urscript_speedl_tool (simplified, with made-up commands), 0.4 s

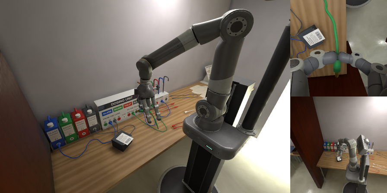R -12 462 655, -5 99 -10, 49 -6 -87, 0, tips 0 -15 158, 30 114 165, 0 8 161, -30 114 165. Base. Camera 841, -1 48 88, 100 1 0

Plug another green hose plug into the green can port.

speedl(in_tool([-0.092, 0.131, -0.182, 0.01, 0.00, 0.08]), a=5)
rq_move(255)
set_thumb([0.000, 0.003, -0.002])
set_index([0.000, -0.006, 0.003])
set_middle([0.000, -0.010, -0.007])
set_ring([0.000, -0.003, 0.001])
set_base([0.000, 0.000, 0.000])
